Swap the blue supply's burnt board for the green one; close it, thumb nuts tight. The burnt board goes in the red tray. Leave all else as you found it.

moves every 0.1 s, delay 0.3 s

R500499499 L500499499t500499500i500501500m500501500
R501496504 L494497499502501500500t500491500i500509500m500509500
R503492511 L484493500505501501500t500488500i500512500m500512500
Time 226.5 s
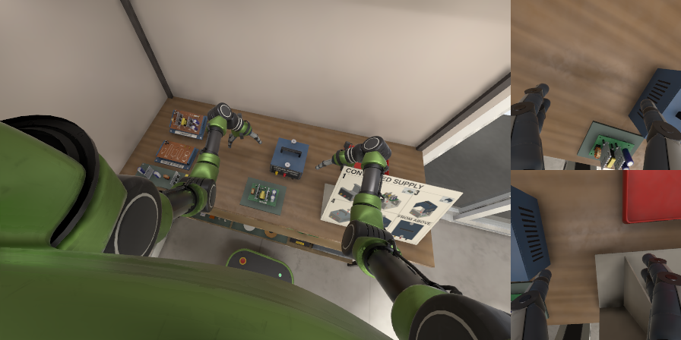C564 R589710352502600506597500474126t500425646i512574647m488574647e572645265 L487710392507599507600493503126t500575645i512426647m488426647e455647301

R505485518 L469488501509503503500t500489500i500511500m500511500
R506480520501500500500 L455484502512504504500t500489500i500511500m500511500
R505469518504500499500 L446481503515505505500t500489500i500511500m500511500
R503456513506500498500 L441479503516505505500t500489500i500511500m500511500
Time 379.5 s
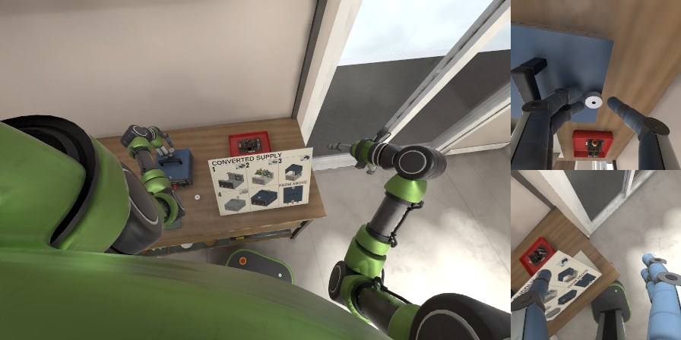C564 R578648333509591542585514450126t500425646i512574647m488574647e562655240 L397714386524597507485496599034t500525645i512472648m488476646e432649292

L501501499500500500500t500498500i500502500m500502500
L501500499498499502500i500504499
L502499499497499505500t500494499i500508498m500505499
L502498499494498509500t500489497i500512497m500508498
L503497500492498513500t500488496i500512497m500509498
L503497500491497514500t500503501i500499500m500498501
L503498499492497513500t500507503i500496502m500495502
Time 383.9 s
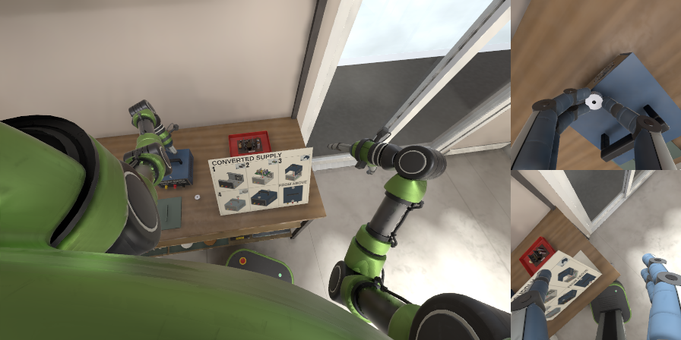C564 R578648333509590542585514450126t500425646i512574647m488574647e562655240 L398715385496600507554508416013t500515644i512485646m488487646e424630322

L500498501499580501500
L500499501499579502500
L500498501500579502500
L501498500500580502500
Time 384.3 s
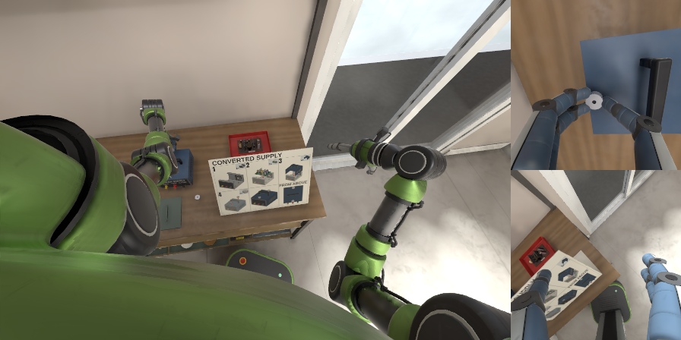C564 R578648333509591542585514450126t500425646i512574647m488574647e562655240 L397715385503600508479508402013t500516644i512485646m488487646e429632320

L501498500500580502500
L502498500500580502500
L501498500501579501500
L502498500501577501500
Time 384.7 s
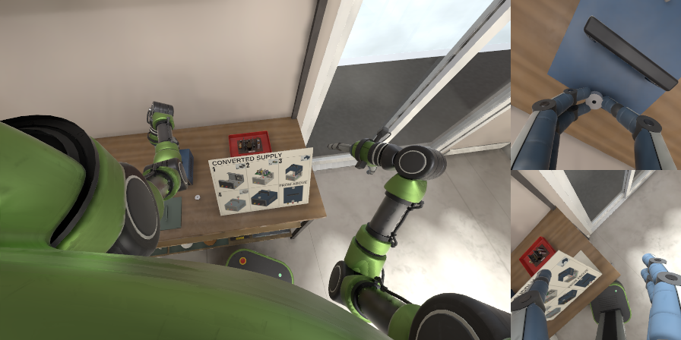C564 R578648333509591542585514450126t500425646i512574647m488574647e562655240 L397715385508600503411509455013t500515644i512485646m488487646e435641311

L501498499502575501500
L501498499502559501500
L500498499502536501500
L500498499502516501500
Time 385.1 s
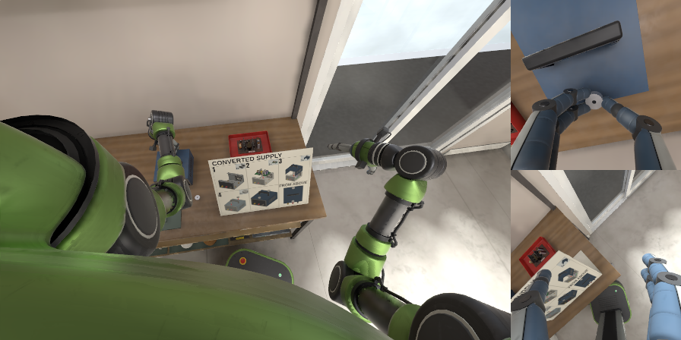C564 R578648333509591541585514450126t500425646i512574647m488574647e562655240 L398715385508600496409509541013t500515644i512485646m488487646e438647299

hold
hold
hold
L499498498500496500500t500487495i500511496m500509497
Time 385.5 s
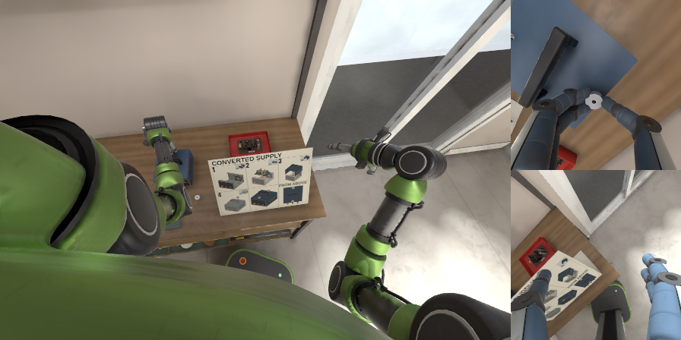C564 R578648333509591542585514450126t500425646i512574647m488574647e562655240 L397715386504600494441508580013t500515644i512484646m488487646e437649295

L499498498500488500500t500496499i500503499m500503499
L499497497500468500500t500501500i500499500m500499500
L499496497500448500500t500502500i500498500m500498500
L499496497500433501500t500503500i500497500m500497500
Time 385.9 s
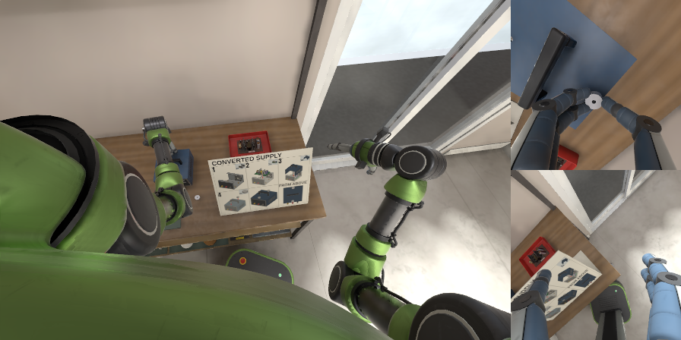C564 R578648333509591542585514450126t500425646i512574647m488574647e562655240 L397715386504600494441507580013t500515644i512484646m488486646e437649295

L499497497500426501500t500502499i500496500m500497499
L500497498500423502500t500502499
L500498498500422502500
L500498499499422501500m500498500
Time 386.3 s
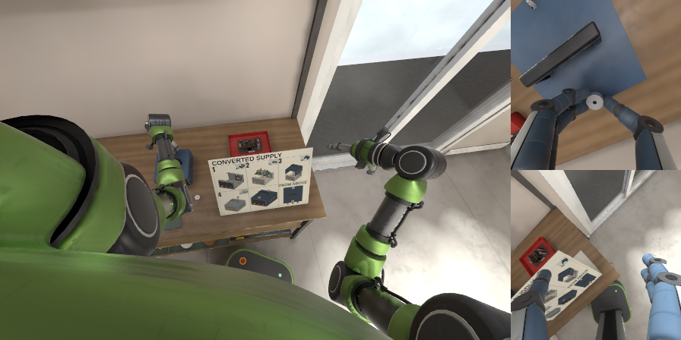C564 R578648333509591542585514450126t500425646i512574647m488574647e562655240 L397714385508600496411509544019t500519645i512482646m488483647e438648298

L500498498499422501500t500501501
L500498498499421500500t500502501i500499500m500498501
L501498497499421500500m500498501
L502497497499422500500
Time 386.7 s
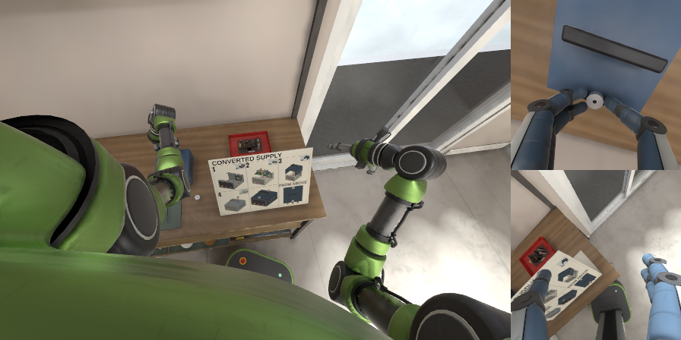C564 R578648333509591542585514450126t500425646i512574647m488574647e562655240 L397714385507600505414508450024t500521644i512479646m488481646e434640312

L502497497499422499500
L503498497499422499500
L503498498499422498500
L503498498500421498500
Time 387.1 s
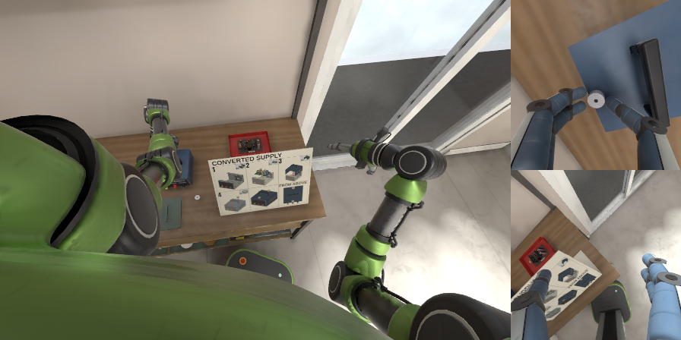C564 R578648333509591542585514450126t500425646i512574647m488574647e562655240 L398714385500600508485508401026t500522645i512479646m488479647e428632320

L502498499500421499500
L502498499501421499500
L502499500501421499500
L503499500502421499500
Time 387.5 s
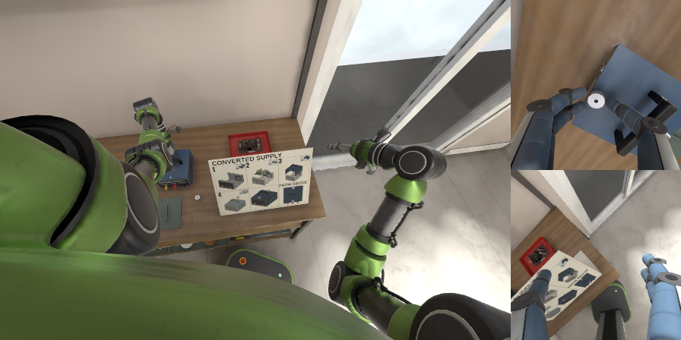C564 R578648333509591542585514450126t500425646i512574647m488574647e562655239 L398714385494600505567508426027t500522645i512478646m488479647e424631319

L502498501502421499500
L502498500502421499500
L501498501502421499500
L501499500502421500500
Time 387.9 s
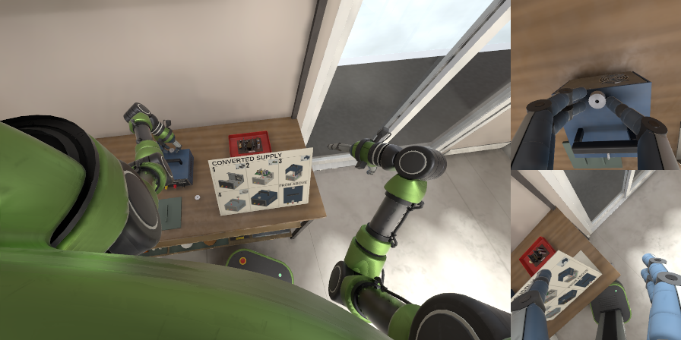C564 R578648333509591542585514450126t500425646i512574647m488574647e562655240 L398714385491600498599509505027t500523645i512478646m488479647e425639309

L500499501502422500500
L500500501503424501500
L500500501503427501500
L500500501503444501500
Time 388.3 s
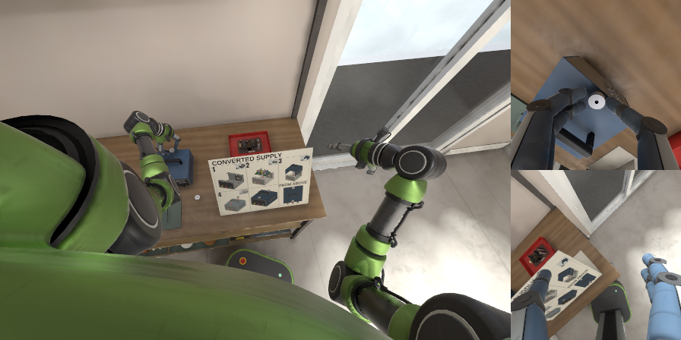C564 R578648333509591542585514450126t500425646i512574647m488574647e562655240 L398714385495600492567509574027t500522645i512478646m488479647e429645301

L500499501503467501500
hold
L500499500501495501500
hold
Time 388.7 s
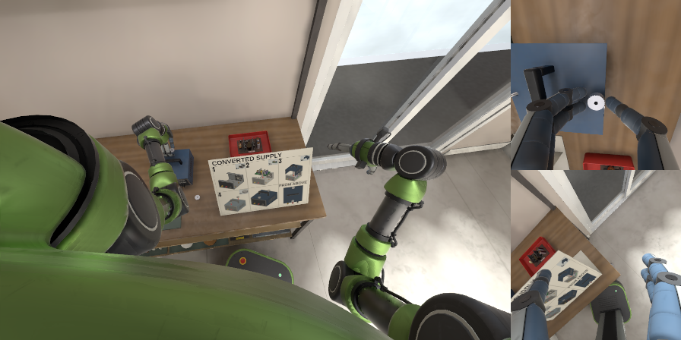C564 R578648333509591542585514450126t500425646i512574647m488574647e562655240 L397715386502600492487508599027t500522645i512478646m488479647e435649294

hold
hold
L501499499500501500500t500496500i500505500m500505500
L501499499500502500500
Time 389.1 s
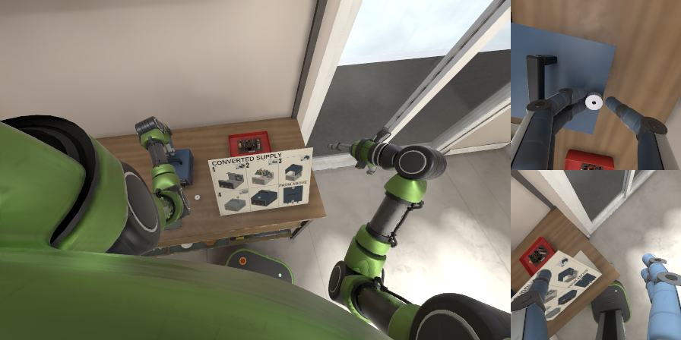C564 R578648333509591542585514450126t500425646i512574647m488574647e562655240 L398715386502600493479507598027t500523645i512478646m488479647e436649294

L501499499500503500500m500505500
L501499499500503500500t500496500i500504500m500501500
L500499499500504500500t500499500i500501500m500502499
L500499499500509500500t500493498i500506498m500507498
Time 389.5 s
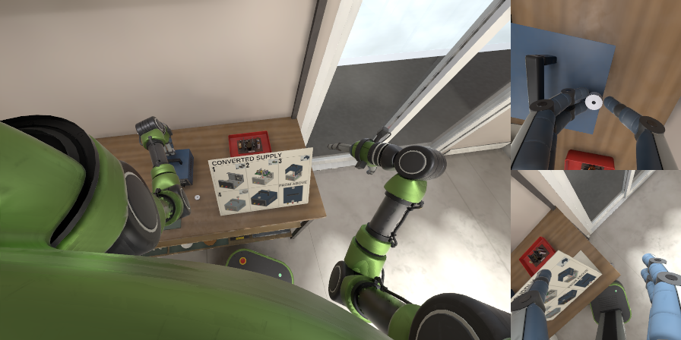C564 R578648333509591542585514450126t500425646i512574647m488574647e562655240 L398715386502600493481507598020t500519645i512482646m488482647e436649294

L501499499500527500500t500487495i500511496m500512496
L502499499500547500500t500484492i500514494m500515494
L502499499500563500500
L501499498500573500500t500481491i500515494m500516494
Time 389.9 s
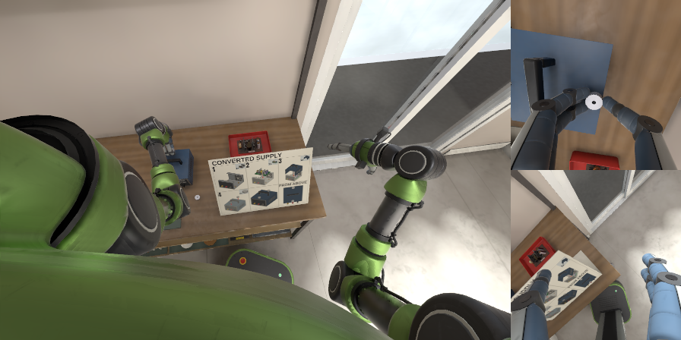C564 R578648333509591542585514450126t500425646i512574647m488574647e562655240 L398715386501600493493507599015t500516645i512484646m488484646e435649295

L501498498501577499500
L501498498501579499500m500515495
L501498498501579498500
L500498498500579498500
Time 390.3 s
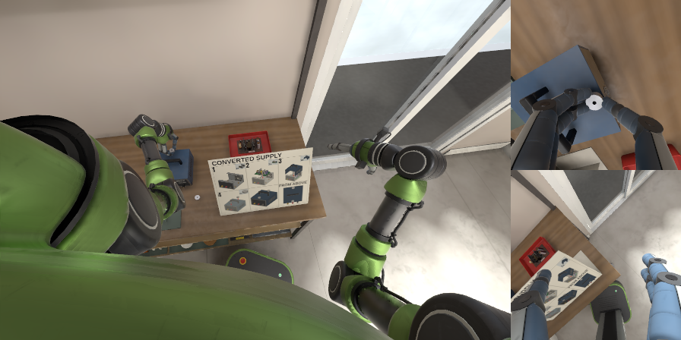C564 R578648333509591542585514450126t500425646i512574647m488574647e562655240 L398715386494600493563509577013t500516644i512486645m488486646e430646300

L500498498499579499500
L500498498499579499500
L499498498499579499500
L499498498499579499500
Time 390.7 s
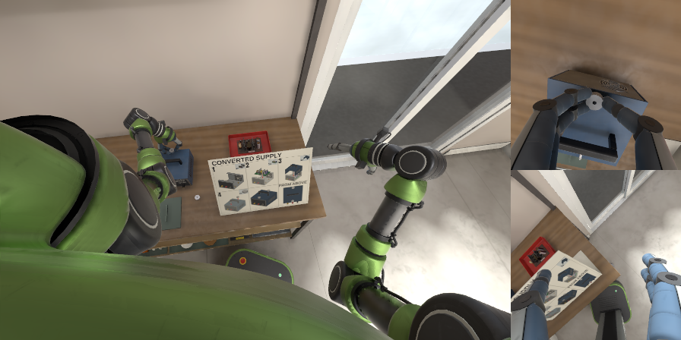C564 R578648333509590542585515450126t500425646i512574647m488574647e562655240 L398715386492600500600508500013t500516644i512486645m488486646e424638311

L499498498499579499500
L498498499498579500500
L498498499498579501500
L498498499499579501500
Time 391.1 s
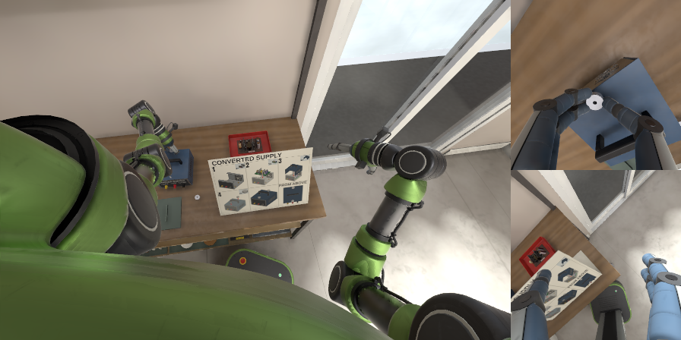C564 R578648333509590542585515450126t500425646i512574647m488574647e562655240 L398715385495600506571508430013t500516644i512486645m488486646e423632319

L498498500499579501500
L498498500499579501500
L499498500499579502500
L499498500500579502500
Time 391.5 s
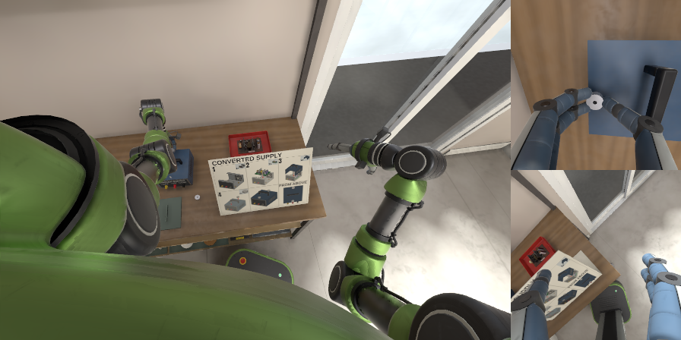C564 R578648333509591542585514450126t500425646i512574647m488574647e562655240 L398715385503600508479508403013t500516644i512486646m488487646e429632320

L499498501500580502500
L499498501501580502500
L500498501501580502500
L500498501501579501500
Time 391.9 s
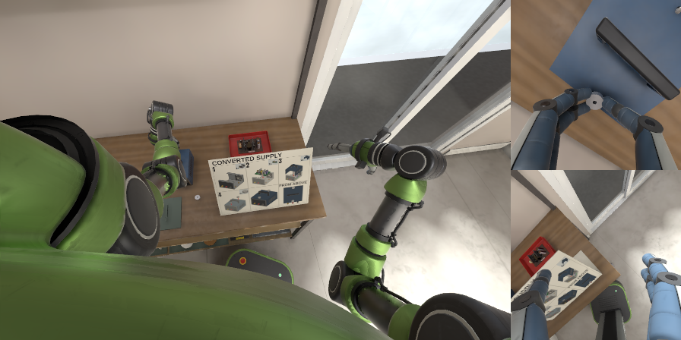C564 R578648333509591542585514450126t500425646i512574647m488574647e562655240 L398715385508600503411508455013t500516644i512486646m488487646e435641311

L501498501501577501500
L501498500502574501500
L500497500503558502500
L500497500503536502500
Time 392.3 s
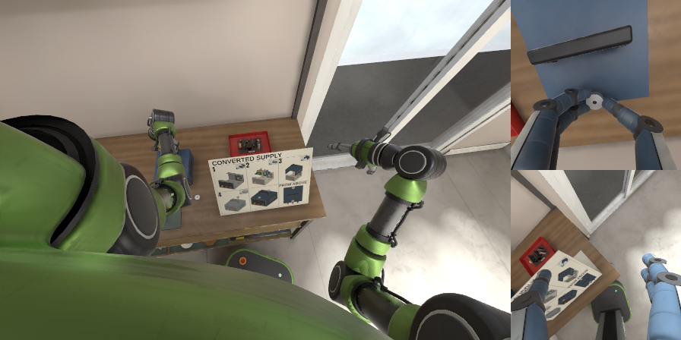C564 R578648333509591542585514450126t500425646i512574647m488574647e562655240 L398715386508600496405509531013t500516644i512486646m488486646e437646302

hold
hold
hold
hold
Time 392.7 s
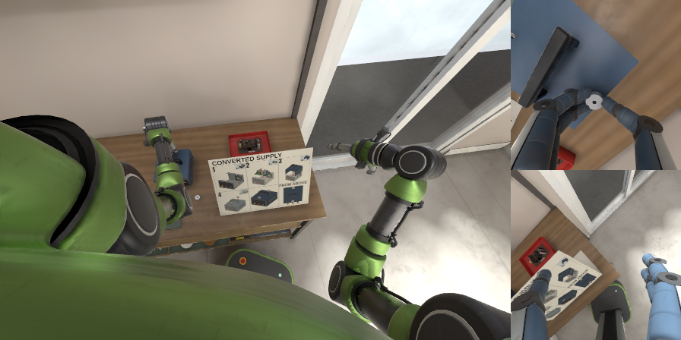C564 R578648333509591542585514450126t500425646i512574647m488574647e562655240 L398715386504600494440507580013t500516644i512486646m488486646e438649295

L500498499500495500500t500487495i500511496m500510496
L500497499500487500500t500496499i500503499m500503499
L500497498500469500500t500501500i500499500m500499500
L500496498500451500500t500502500i500498500m500498500
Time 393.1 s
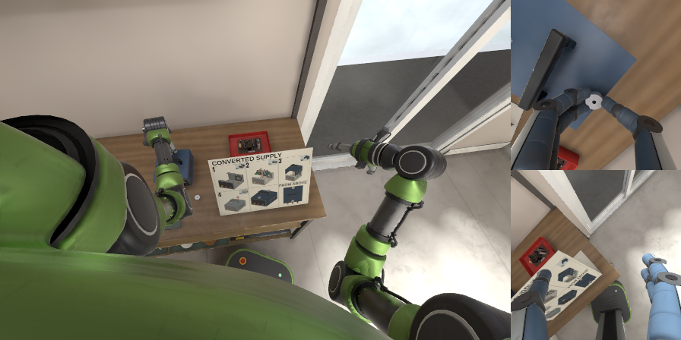C564 R578648333509591542585514450126t500425646i512574647m488574647e562655240 L398715386504600494441507581013t500516644i512485646m488486647e438649294

L500497498500436500500t500503500i500497500m500498500
L500497498500427501500i500497500m500498500
L499498497500423501500t500502500
L499498498500422501500
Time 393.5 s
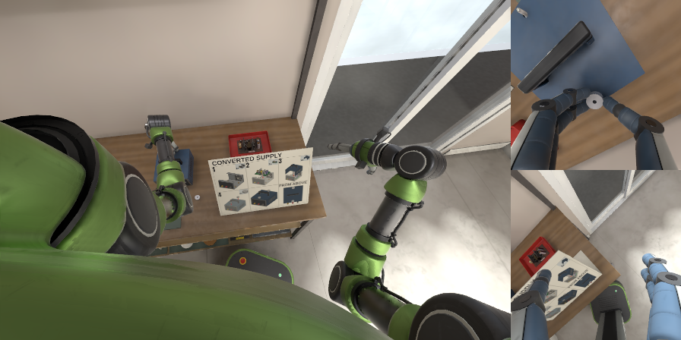C564 R578648333509591542585514450126t500425646i512574647m488574647e562655240 L398714386507600496417508555018t500519644i512483646m488483647e438649296

L500499497499422501500
L500499497499421501500i500498500m500497500
L501498496498421500500t500501501
L501498496498421500500
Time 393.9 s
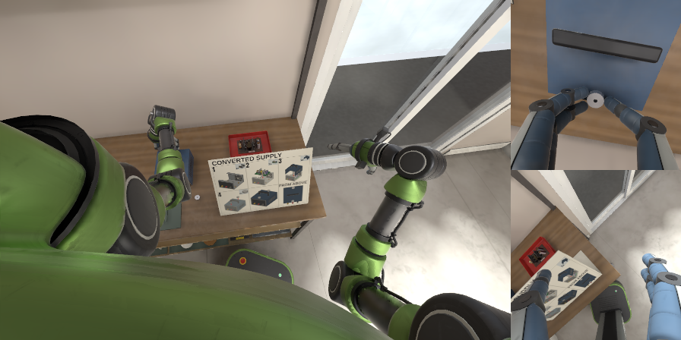C564 R578648333509591542585514450126t500425646i512574647m488574647e562655240 L397714386507600504408508462022t500521644i512481646m488482647e436642309

L502498496498422499500i500499500
L502498497499422499500t500501500
L502498497499422499500
L503498497499422499500
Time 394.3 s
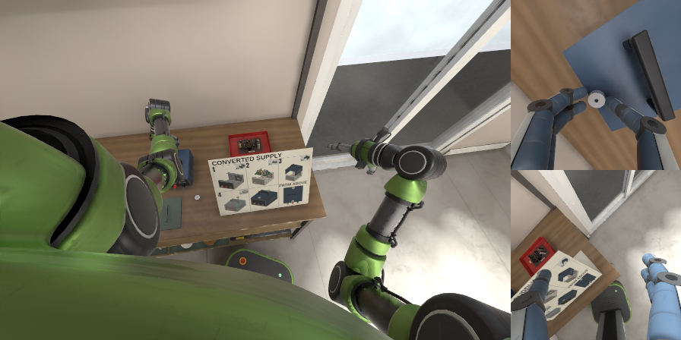C564 R578648333509591542585514450126t500425646i512574647m488574647e562655240 L398714385502600508461508408025t500522645i512479646m488479647e432635317

L503498498499422499500
L503498498500421499500
L502498499501421499500
L502499499501421499500
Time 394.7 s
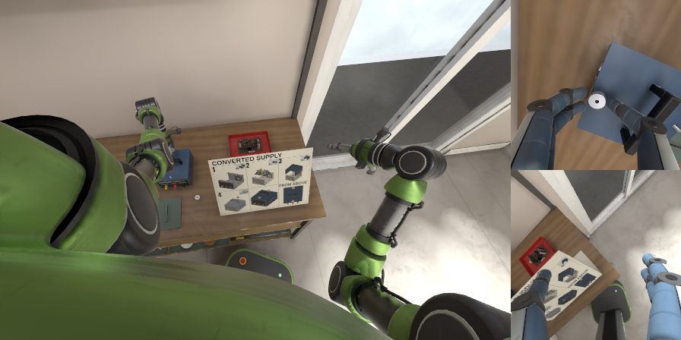C564 R578648333509591542585514450126t500425646i512574647m488574647e562655240 L398714385495600506556508417027t500523645i512479646m488479647e424630321

L502499500501421498500
L502499500501421498500
L502498500502422499500
L501498500502422500500
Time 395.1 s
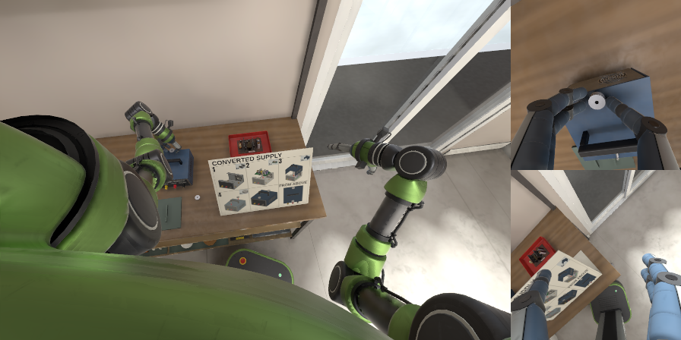C564 R578648333509591542585514450126t500425646i512574647m488574647e562655240 L398714386491600501598509481027t500523645i512479646m488479647e424634315

L501499500502421500500
L500499500502421500500
L500500500502423501500
L499501500502426501500
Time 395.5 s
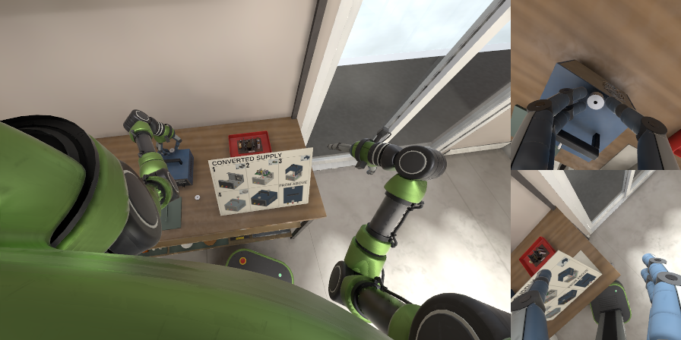C564 R578648333509591542585514450126t500425646i512574647m488574647e562655240 L398714386494600493577509563027t500523645i512479646m488479647e428643304

L500501501503442502500
L500500502503464502500
hold
hold
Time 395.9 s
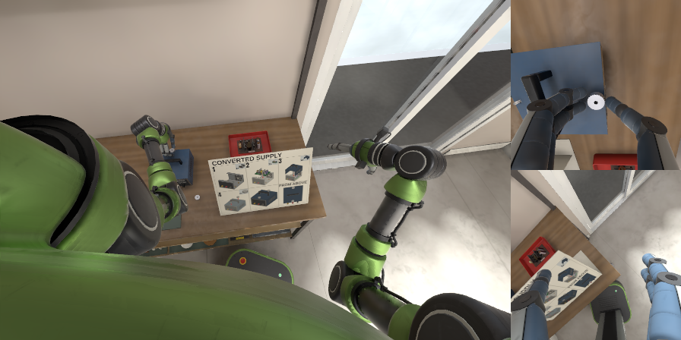C564 R578648333509591542585514450126t500425646i512574647m488574647e562655240 L398715386501600491502509600027t500523645i512479646m488479647e434648296

hold
hold
L500498498500501500500t500496500i500505500m500506499
L500498498500502500500
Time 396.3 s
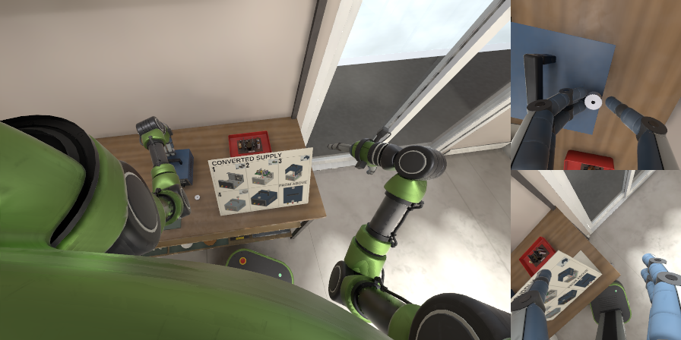C564 R578648333509591542585514450126t500425646i512574647m488574647e562655240 L398715386501600493480507598027t500523645i512479646m488479647e436649294

Lt500496500
L501499499500503500500t500496500i500504500m500501500
L501499499500504500500t500498499i500502499m500502499
L501499499500509500500t500493497i500506498m500507498
L501499499500527500500t500488495i500511496m500512496
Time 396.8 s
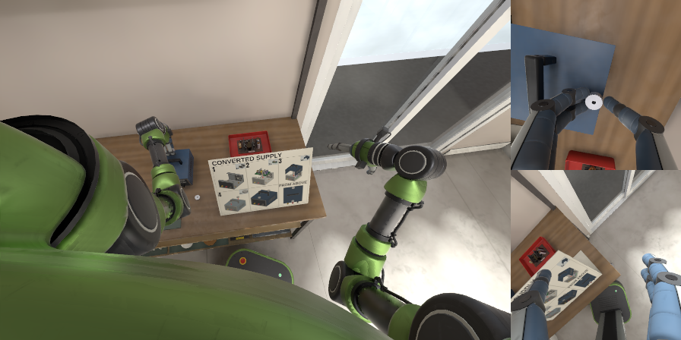C564 R578648333509591542585514450126t500425646i512574647m488574647e562655240 L398715386501600493481507598019t500519645i512483647m488483647e436649294

L501499499500547500500t500487495i500511496
L501498499500564500500i500511496
L501498499501573499500t500486495i500511496m500511496
L501498498501577499500t500484493i500513495m500512495
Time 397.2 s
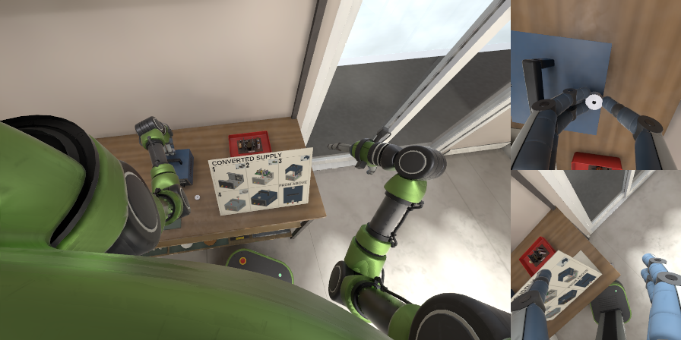C564 R578648333509591542585514450126t500425646i512574647m488574647e562655240 L398715386500600492499508600015t500516644i512485646m488485646e434649295

L501498498501578498500t500482492i500514494m500514494
L501498498500579499500i500514494
L501498498500579499500t500482492
L500498498499579499500
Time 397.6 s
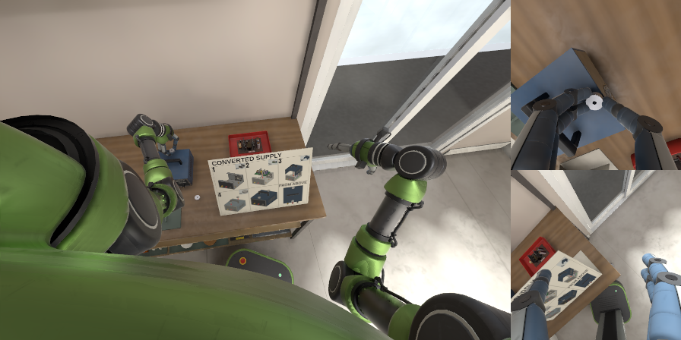C564 R578648333509591542585514450126t500425646i512574647m488574647e562655240 L398715386494600494571509570014t500516644i512486646m488485646e429644302

L500498498499579499500
L499497498499579499500
L499497498499579499500
L498497498498579500500
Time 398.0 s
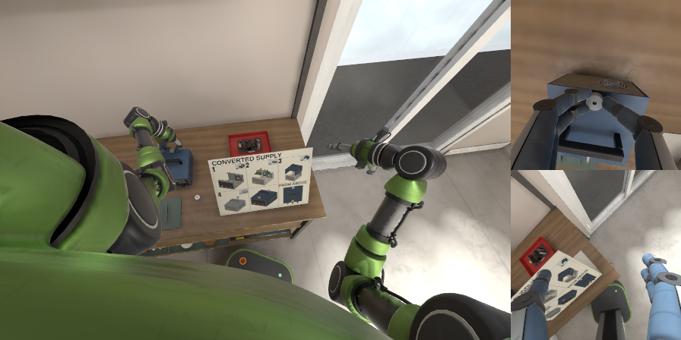C564 R578648333509590542585515450126t500425646i512574647m488574647e562655240 L398715386492600502599509489013t500516644i512486645m488486646e424636314

L498497498498579500500
L498497499499579501500
L498497499499579501500
L498497500499579502500
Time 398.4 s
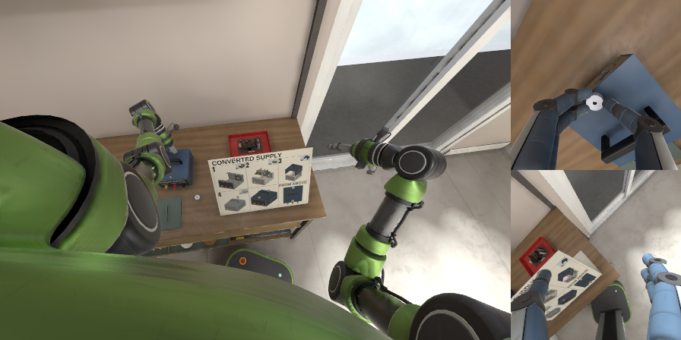C564 R578648333509591542585514450126t500425646i512574647m488574647e562655240 L398715385496600507553508416013t500516644i512486645m488486646e424629322

L498497500500579502500
L498498500500579502500
L498497501500579502500
L499497501500579502500
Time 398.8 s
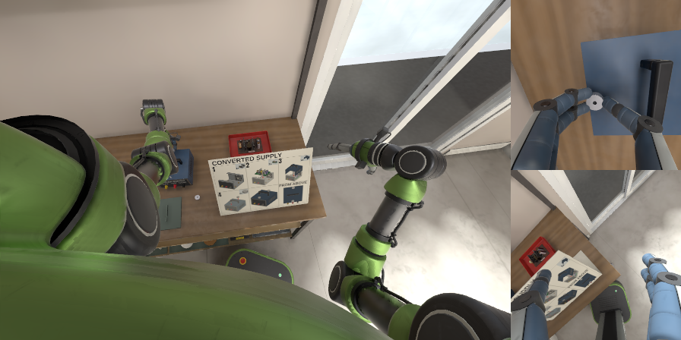C564 R578648333509591542585514450126t500425646i512574647m488574647e562655240 L398715385504600507468508406013t500516644i512486646m488486645e431634319

L499497501501579502500
L500497502501579502500
L500497502502579502500
L501497501502578502500
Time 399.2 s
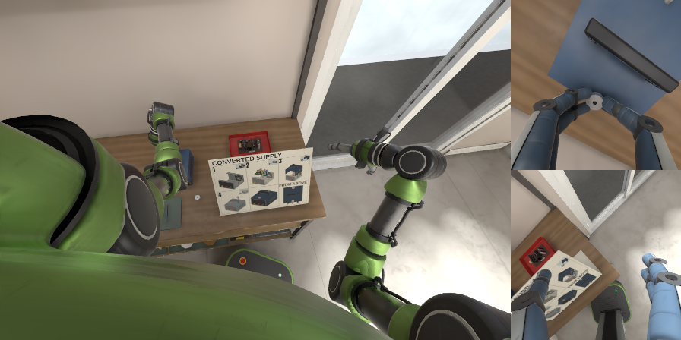C564 R578648333509591542585514450126t500425646i512574647m488574647e562655240 L398715385508600503411509455013t500516644i512486646m488486646e435641311

L501497501502575501500
L500497501502559501500
L500497501503536501500
hold
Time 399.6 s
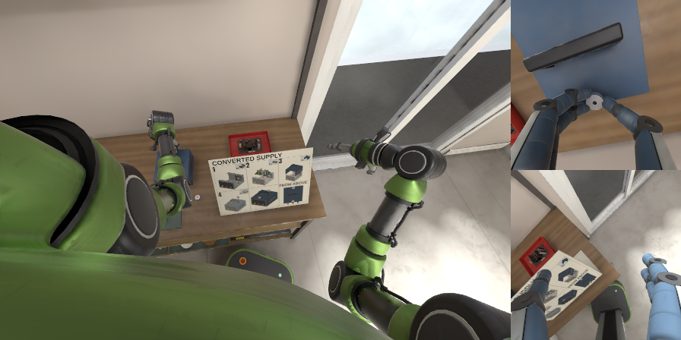C564 R578648333509591541585514450126t500425646i512574647m488574647e562655240 L398715386507600495414509550013t500516644i512486646m488486646e438648298

hold
hold
hold
L500497500500495500500t500487495i500510496m500511496
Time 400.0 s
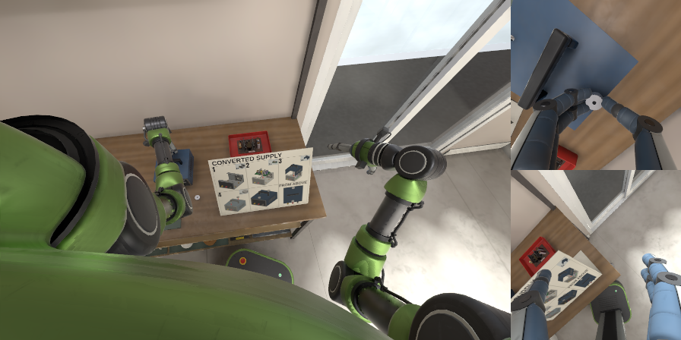C564 R578648333509591542585514450126t500425646i512574647m488574647e562655240 L398715386504600494442507581013t500516644i512486646m488485646e437649295

L500497499500488500500t500496499i500503499m500503499
L500496499500469500500t500501500i500499500m500499500
L500495498500450500500t500502500i500498500m500498500
L500496498500435500500t500503500i500497500m500497500
